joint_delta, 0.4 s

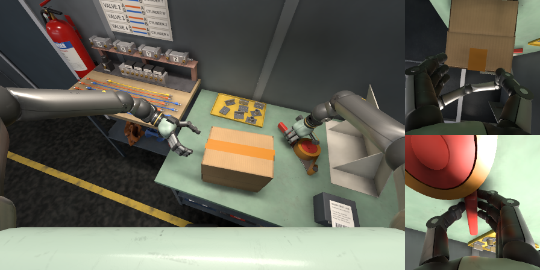R joints 58 50 -68 53 -65 -10 -27, 609 -477 38, 16 5 -99, -38 92 -1, 19, tips 0 -21 145, 23 17 146, 0 16 147, -23 16 147. L joints 87 40 -121 90 -18 49 -41, 481 43 194, -33 -81 -48, 94 -35 -4, 92, tips 0 55 145, 23 -54 147, 0 -54 147, -23 -54 147. Torso joints 834. Base. Head 0 55. Camera 127 0 749, 57 0 -82, 0 -100 0

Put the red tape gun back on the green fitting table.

R499499499499503500500515t500491500i500509500m500510500r500511500 L500500500501500500500501t500500500i500500500m500500500r500500500 B500500500
